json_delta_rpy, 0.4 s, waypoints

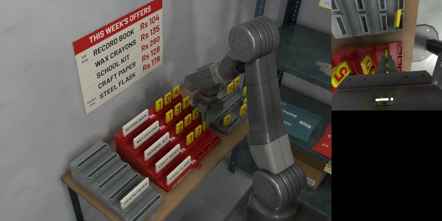R 446 -188 93, 0 0 -100, -100 2 0, 7. Base. Camera -133 760 1129, 48 -58 -67, -77 -64 0

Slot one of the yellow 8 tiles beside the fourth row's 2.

{"arm": {"position": {"x": -0.4, "y": 0.3, "z": -1.5}, "grip": 0.20}, "base": {"forward": 0.0, "left": 0.1, "turn_left": 0.0}}
